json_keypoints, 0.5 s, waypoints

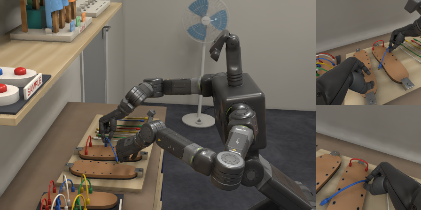R 578 25 69, 10 33 -94, 96 -29 1, 0, tips 16 38 125, 17 54 126, 7 44 71, -9 41 63, -21 40 57. L 483 210 87, -7 -46 -88, -99 15 0, 10, tips 15 -29 125, 15 -64 125, 7 -43 74, -10 -41 66, -22 -39 60. Base. Camera 469 1746 911, -6 -93 -37, -100 5 3
{"right": {"points": [565.7, -14.5, 181.9, 568.6, 27.6, 69.1, 587.8, 21.8, 69.2], "thumb": [16.0, 37.8, 124.9], "index": [16.7, 53.5, 126.1], "middle": [6.6, 43.5, 70.8], "ring": [-9.5, 40.6, 62.7], "little": [-21.3, 39.6, 56.7]}, "left": {"points": [491.4, 266.0, 193.3, 468.2, 212.5, 87.4, 497.7, 208.1, 87.4], "thumb": [15.2, -29.1, 124.6], "index": [15.4, -64.5, 125.4], "middle": [6.7, -43.4, 73.9], "ring": [-9.5, -40.5, 65.9], "little": [-21.6, -38.7, 59.7]}, "base": [0.0, 0.0, 0.000]}

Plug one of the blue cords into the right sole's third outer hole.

{"right": {"points": [565.2, -13.8, 178.5, 562.7, 29.5, 65.6, 592.0, 20.7, 65.7], "thumb": [15.0, 29.3, 124.3], "index": [15.2, 64.1, 125.7], "middle": [6.6, 43.6, 74.5], "ring": [-10.1, 40.4, 66.1], "little": [-21.3, 39.1, 58.7]}, "left": {"points": [491.8, 266.0, 192.7, 468.7, 212.5, 86.8, 498.0, 208.1, 86.7], "thumb": [15.2, -29.5, 124.8], "index": [15.2, -64.3, 125.3], "middle": [6.6, -43.4, 73.4], "ring": [-9.5, -40.6, 66.0], "little": [-21.5, -38.7, 59.7]}, "base": [0.1, 0.1, 0.000]}
